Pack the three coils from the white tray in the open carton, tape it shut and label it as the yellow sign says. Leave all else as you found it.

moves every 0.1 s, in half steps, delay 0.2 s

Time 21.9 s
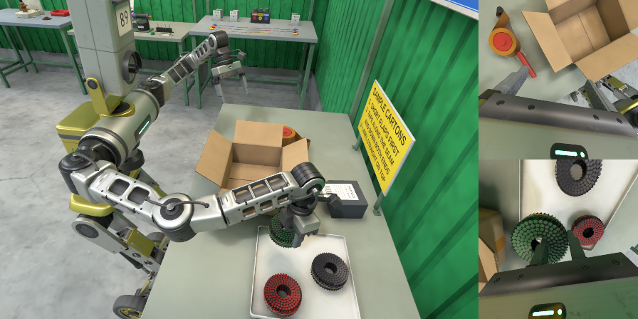C540 R544654351500600500535500406034e476615338 L502626490530590468427500432110e446618552

R475444565500488500500e496466504
R466476590500488500500e496476498
R463496601500488502500e496482502
R461500603502488502500e499476510
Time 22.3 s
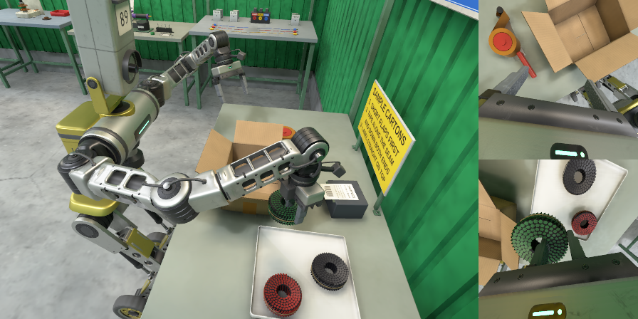C540 R540639361500600499543499410034e475607339 L502626490530590468427500432110e446617552

R461502605502488500500e504484518
R461500603502490500500e511494527
R463500603502488502500e514500535
R463500603502488502500e517494544
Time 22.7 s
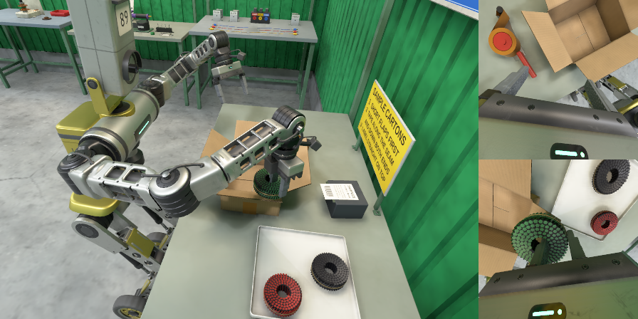C540 R533639380500600499550499413034e476604341 L502626490530590468427500432110e446618552

R463500603500488500500
R463498603500488500500
R463500603502488500500
R463504601502488502500
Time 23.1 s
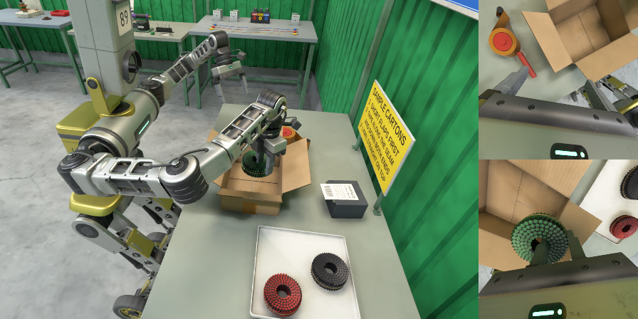C540 R524639405500600499558499419034e480603353 L502626490530590468427500432110e446617552

R467524586502490502500
R475546567500492500500
R486550538500496500500
R495538513e502516500
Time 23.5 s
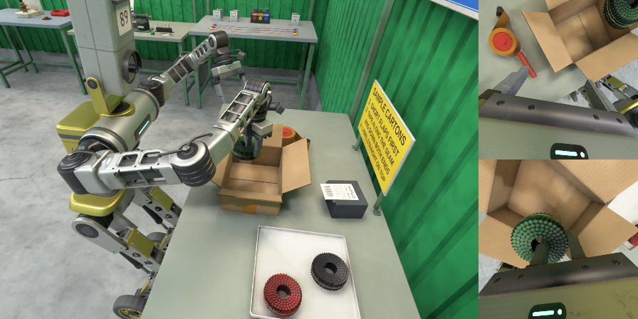C540 R517641423500600500564500423034e482604363 L502626490530590468427500432110e446617552

R500520500e499506492
hold
hold
hold
